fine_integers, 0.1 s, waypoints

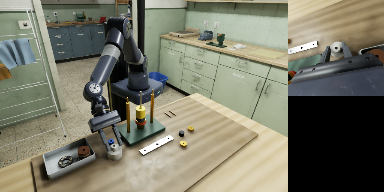R 441 -520 882, 69 -15 -71, -21 -98 0, 38. Base. Camera 849 -804 1360, -59 65 -48, 73 68 1
44092,-51988,88151,28157,-2994,11659,3815,0,0,0

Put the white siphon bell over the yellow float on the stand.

44092,-51988,88151,28209,-2937,11680,1715,15,-37,2
